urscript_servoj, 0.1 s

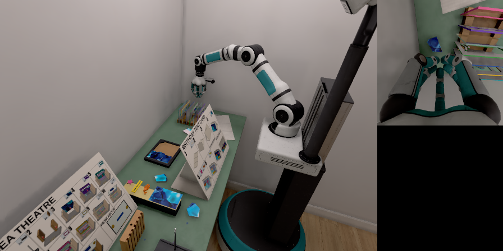R joints 29 45 69 0 66 -71, 644 -315 142, 0 1 -100, 74 67 0, 15, tips 0 -16 147, 15 -5 147, 9 12 147, -9 12 146, -15 -5 146. Torso joints 637. Base. Camera 195 1098 841, 28 -79 -55, -93 -37 4
servoj([0.4982, 0.7901, 1.2049, 0.0057, 1.1479, -1.2316])
rq_move(231)
set_thumb([0.000, -0.016, 0.147])
set_index([0.015, -0.005, 0.147])
set_middle([0.009, 0.012, 0.147])
set_ring([-0.009, 0.012, 0.146])
set_little([-0.015, -0.005, 0.146])
set_torso([0.637])
set_base([0.000, 0.000, 0.0000])

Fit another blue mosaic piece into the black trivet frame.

servoj([0.5137, 0.8500, 1.1909, 0.0054, 1.1025, -1.2297])
rq_move(230)
set_thumb([0.000, -0.015, 0.147])
set_middle([0.009, 0.013, 0.147])
set_ring([-0.010, 0.012, 0.147])
set_little([-0.015, -0.005, 0.147])
set_base([0.000, 0.000, -0.0001])
